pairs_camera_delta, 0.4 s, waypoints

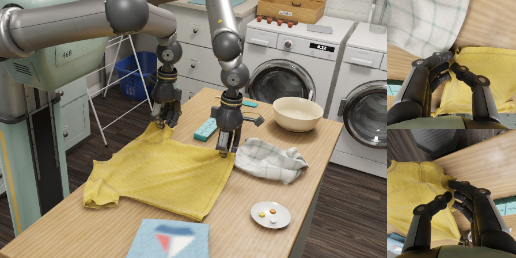R -94 -16 1318, -10 89 45, 65 -28 70, 0, tips 0 -7 143, 23 5 145, 0 11 147, -23 5 145. L 91 66 1217, -8 89 45, -34 40 -85, 1, tips 0 7 143, 23 -6 145, 0 -11 147, -23 -6 145. Base. Camera 708, 6 -86 -50

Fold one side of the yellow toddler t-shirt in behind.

R: position x=-8 y=-16 z=-33 rotation rx=+2.6 ry=-4.0 rz=-4.4 grip=+1 thumb thumb_x=+0 thumb_y=+4 thumb_z=-2 index index_x=+0 index_y=+0 index_z=+0 middle middle_x=+0 middle_y=-6 middle_z=-2 ring ring_x=+0 ring_y=+0 ring_z=+0 | L: position x=-4 y=+2 z=-8 rotation rx=+2.7 ry=+1.4 rz=-0.5 grip=-1 thumb thumb_x=+0 thumb_y=-4 thumb_z=-2 index index_x=+0 index_y=-1 index_z=+0 middle middle_x=+0 middle_y=+6 middle_z=-2 ring ring_x=+0 ring_y=-1 ring_z=+0 | base forward=+0 left=+0 turn_left=+0.0
